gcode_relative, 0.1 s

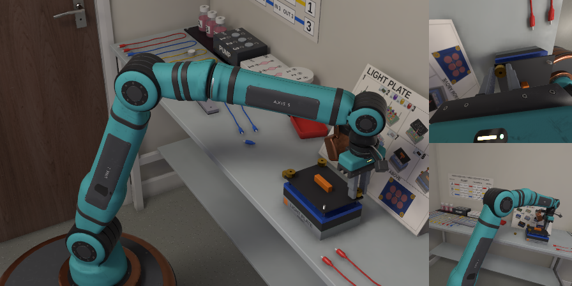R 664 -461 111, 0 0 -100, -99 -16 0, 24. Base. Camera -118 -1504 1110, 30 77 -56, 93 -37 -2

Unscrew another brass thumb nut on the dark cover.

G91 G1 X0.0 Y0.0 Z0.0 A0.0 B0.0 C9.0 S0.3
